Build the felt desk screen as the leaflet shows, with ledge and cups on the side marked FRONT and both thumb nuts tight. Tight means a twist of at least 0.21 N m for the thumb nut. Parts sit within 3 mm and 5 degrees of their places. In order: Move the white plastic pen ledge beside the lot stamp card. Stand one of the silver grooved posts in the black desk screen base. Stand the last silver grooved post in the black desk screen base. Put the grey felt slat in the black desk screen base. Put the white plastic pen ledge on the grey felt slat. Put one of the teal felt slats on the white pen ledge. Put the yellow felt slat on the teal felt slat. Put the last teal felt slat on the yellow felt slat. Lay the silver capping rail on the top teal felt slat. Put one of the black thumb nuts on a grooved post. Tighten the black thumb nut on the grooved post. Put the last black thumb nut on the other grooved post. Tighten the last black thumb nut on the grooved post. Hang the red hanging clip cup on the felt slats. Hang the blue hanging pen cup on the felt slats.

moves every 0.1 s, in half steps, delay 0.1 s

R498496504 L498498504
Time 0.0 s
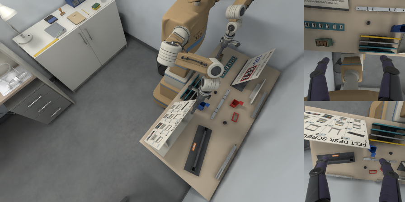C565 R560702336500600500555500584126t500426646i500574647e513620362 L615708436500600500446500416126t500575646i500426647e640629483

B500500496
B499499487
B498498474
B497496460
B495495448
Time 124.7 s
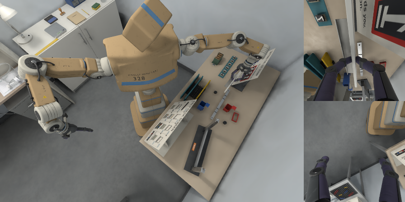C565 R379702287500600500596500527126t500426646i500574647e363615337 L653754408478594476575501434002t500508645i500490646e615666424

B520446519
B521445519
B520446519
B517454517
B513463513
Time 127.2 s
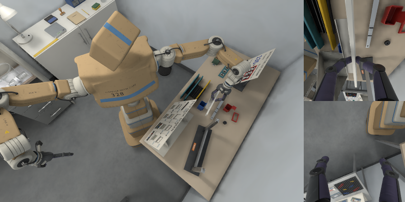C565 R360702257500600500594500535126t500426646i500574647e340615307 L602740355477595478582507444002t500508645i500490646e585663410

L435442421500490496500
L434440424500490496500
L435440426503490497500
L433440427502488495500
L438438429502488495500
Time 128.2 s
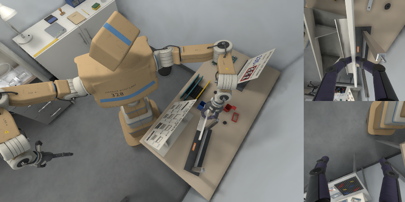C565 R360702257500600500594500535126t500426646i500574647e340615307 L574712311490597479591501459002t500509645i500490646e583642379

L495458395498500501500e448442401
L502462399e442464399
L501462397e432478394
R499498503 L501470412498502501500
L499476428
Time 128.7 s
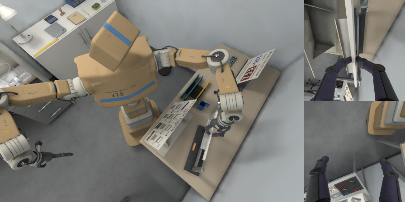C565 R360703257500600500594500535126t500426646i500574647e340615307 L574702284488597479591502458002t500509645i500490646e566632352

L500484454
L500490476497500499500
L501492493
L501496502497500499500
hold
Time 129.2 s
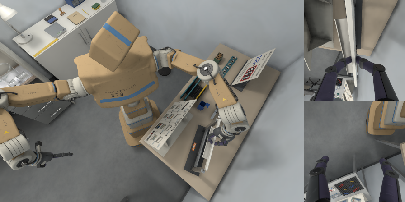C565 R360703257500600500594500535126t500426646i500574647e340615307 L574700276489597478591501458002t500509645i500490646e558633344

hold
hold
hold
L499500507
hold
L501500506
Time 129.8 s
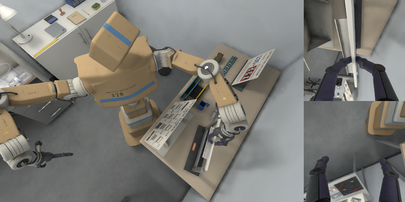C565 R360703257500600500594500535126t500426646i500574647e340615307 L574700277489597477591501458002t500509645i500490646e559633344

hold
hold
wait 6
L501506506501500502500
L501516508502502504500
L501520508502502505500
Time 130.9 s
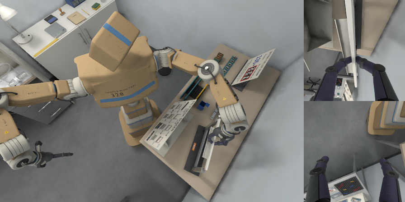C565 R360703257500600500594500535126t500426646i500574647e340615307 L574702277487597478590502457002t500509645i500490646e559634344

L503520507
L501516506502500504500
L501514506
L500510504499500503500
L500510504
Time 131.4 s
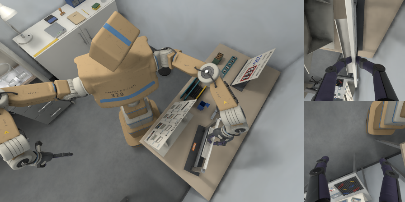C565 R360703257500600500594500535126t500426646i500574647e340615307 L574707277484597479590506457002t500509645i500490646e560637343

L500516504
L498528505
L498546505
L500560504
L500566504
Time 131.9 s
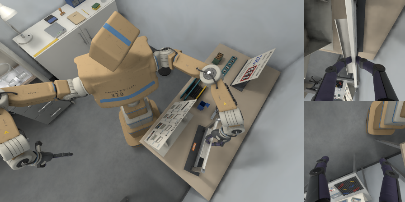C565 R360703257500600500594500535126t500426646i500574647e340615307 L574718278484597479590506457002t500509645i500490646e564643344

L500564504
L500566504t500471482i500545463
L500566504500500500500
L499566503
L497566503
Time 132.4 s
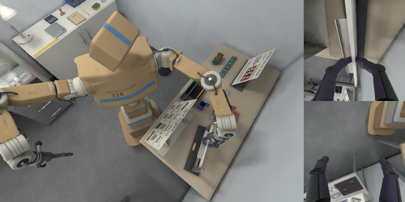C565 R360703257500600500594500535126t500426646i500574647e340615307 L575736278484597480590506457002t500509645i500490646e566653343

L499566503
L500562504
L500548504
L500534504
L499520503
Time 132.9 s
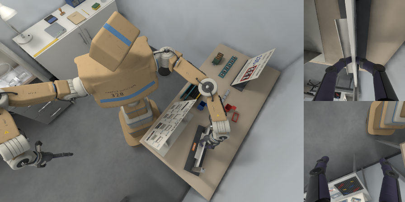C565 R360703257500600500594500535126t500426646i500574647e340615307 L575751278484597480590506457002t500509645i500490646e564663341

L499512503
L498508505
L498506505
hold
hold
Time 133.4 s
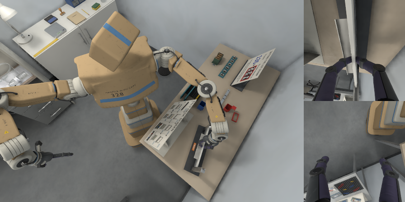C565 R360703257500600500594500535126t500426646i500574647e340615307 L574754278484597480590506457002t500509645i500490646e564665341

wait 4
L499498503t500484492i500527485
Lt500499500i500501500
Lt500502500i500498500
Lt500504500i500496500
Lt500510500i500491500
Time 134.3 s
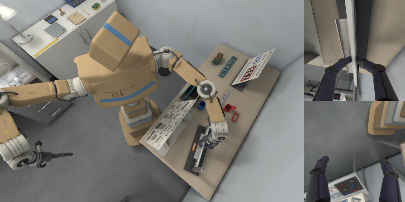C565 R360703257500600500594500535126t500426646i500574647e340615307 L574754278484597480590506457007t500511646i500488647e564665341

L500498504t500512500i500489499
Lt500508500i500493500
Lt500503500
hold
hold
hold
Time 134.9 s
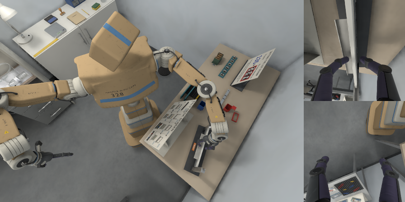C565 R360703257500600500594500535126t500426646i500574647e340615307 L575754278484597480590506457027t500522646i500479647e564665341

hold
hold
hold
L499496503
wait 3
R499494503 L498492505
R499482503e504486494 L498482505e493490494
R502466504e504470494 L500468504e490478491
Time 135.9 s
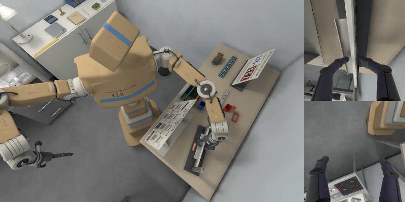C565 R360702257500600500594500535126t500426646i500574647e340614307 L574753278484597480590506457027t500522646i500479647e564664341

R502454504e507458495 L499454503e488466492
R500446504e510452498 L498446505e491460495
R499446503e508452499 L498446505e491460495
R502452504e507456495 L498454505e490464493
R502456504e506458493 L498456505e490466491
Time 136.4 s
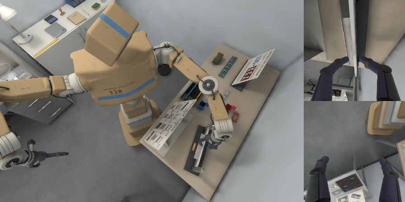C565 R360690257500600500594500535126t500426646i500574647e341602308 L574741277484597479590506457027t500522646i500479647e563653340

R501454502e506458493 L500454504e490464491
R499456503e504460494 L500456504e490464493
R499456503e504458494 L498456505e490464493
R500460504e504458494 L498458505e490466491
R500466504e502462490 L498466505e487470490
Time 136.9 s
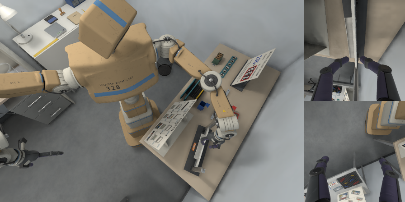C565 R360678257500600500594500535126t500426646i500574647e341591308 L574730277484597480590506457027t500522646i500479647e562643340

R499478503e502476490 L498480505e487482490
hold
hold
R502496504
hold
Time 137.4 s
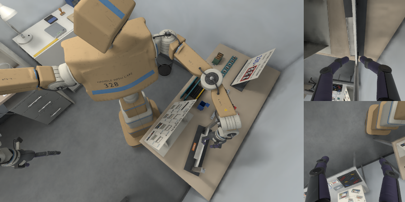C565 R360675257500600501594500535126t500426646i500574647e340588307 L574727277484597480590506457027t500522646i500479647e561640339

hold
E500507
E500525
E500544
E500548
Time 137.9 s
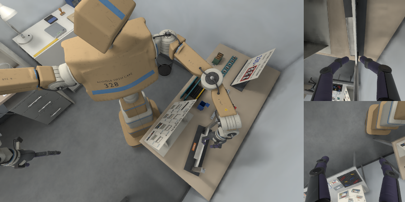C565 R360675257500600500594500535126t500426646i500574647e340588307 L574727277484597480590506457027t500522646i500479647e561640339

hold
hold
hold
hold
hold
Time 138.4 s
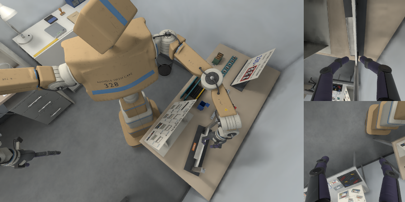C565 R360675257500600500594500535126t500426646i500574647e340588307 L574727277484597480590506457027t500522646i500479647e561640339

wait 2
L500486526500502500500i500502499
L502474549t500493498i500512496
L505460572498504501500t500498500i500502500
L505450592498506501500t500490497i500514495
L507444600498506501500t500502501i500497502
